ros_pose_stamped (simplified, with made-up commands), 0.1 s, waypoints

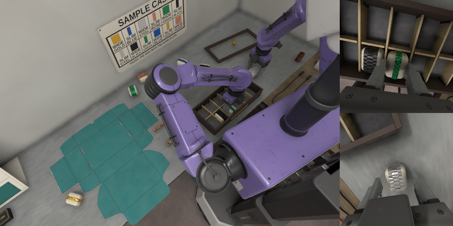R 436 -326 42, 0 0 -100, 100 2 0, 66. L 311 -62 58, 0 0 -100, 19 -98 0, 43. Base. Camera -12 357 846, 48 -17 -86, -48 -87 -10
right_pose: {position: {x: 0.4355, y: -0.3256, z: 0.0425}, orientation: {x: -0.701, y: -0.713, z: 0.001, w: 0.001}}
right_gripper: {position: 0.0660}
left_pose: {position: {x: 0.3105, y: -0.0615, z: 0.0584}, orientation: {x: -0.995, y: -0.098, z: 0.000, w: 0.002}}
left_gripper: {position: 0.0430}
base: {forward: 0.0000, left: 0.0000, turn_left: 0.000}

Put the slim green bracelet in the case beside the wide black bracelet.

right_pose: {position: {x: 0.4352, y: -0.3255, z: 0.0432}, orientation: {x: -0.705, y: -0.709, z: 0.001, w: 0.000}}
left_pose: {position: {x: 0.3102, y: -0.0613, z: 0.0586}, orientation: {x: -0.995, y: -0.099, z: -0.003, w: -0.002}}
left_gripper: {position: 0.0303}
